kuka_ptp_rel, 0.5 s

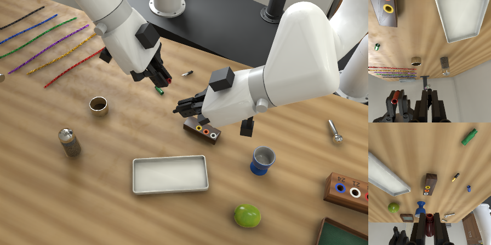R joints 48 5 -31 118 43 61 75, 495 -66 168, -10 56 -82, -98 -18 0, 11. L joints 20 1 3 128 77 36 66, 534 37 174, 27 -74 -61, 96 28 9, 5. Camera 904 228 759, -48 -26 -84, -52 85 3

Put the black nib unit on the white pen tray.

R: PTP_REL {A1 3.09, A2 2.87, A3 2.08, A4 0.99, A5 -9.39, A6 -7.27, A7 0.88}
R: GRIP(0.5)
L: PTP_REL {A1 -0.08, A2 5.13, A3 1.27, A4 -3.07, A5 4.06, A6 -7.52, A7 -63.93}
L: GRIP(0.0)
